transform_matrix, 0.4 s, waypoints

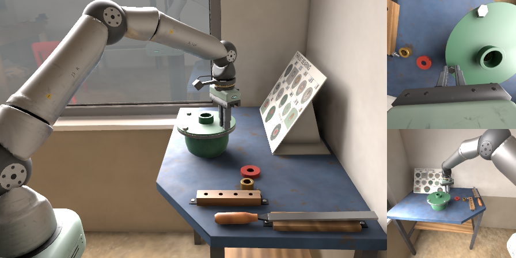R 506 -431 130, 0 0 -100, 87 50 0, 15. Camera -461 -428 553, 91 9 -41, 8 -100 -5
matrix: -0.501 0.866 -0.001 0.506 0.866 0.501 0.000 -0.431 0.001 -0.001 -1.000 0.130; gripper: 0.015

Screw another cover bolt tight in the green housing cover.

matrix: 0.399 0.917 -0.001 0.507 0.917 -0.399 0.003 -0.432 0.003 -0.002 -1.000 0.130; gripper: 0.000
